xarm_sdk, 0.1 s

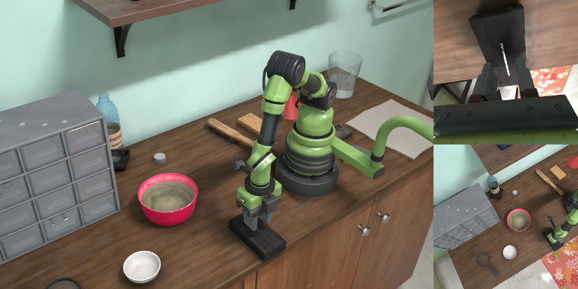R 273 99 68, -1 -1 -100, -100 0 1, 32. Camera 830 699 865, -48 -66 -58, -81 59 0
arm.set_servo_cartesian([273.0, 99.0, 67.8, 179.7, -0.3, -90.2])
arm.set_gripper_position(291)

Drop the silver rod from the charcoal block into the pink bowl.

arm.set_servo_cartesian([272.8, 99.4, 67.2, 179.7, -0.2, -90.2])
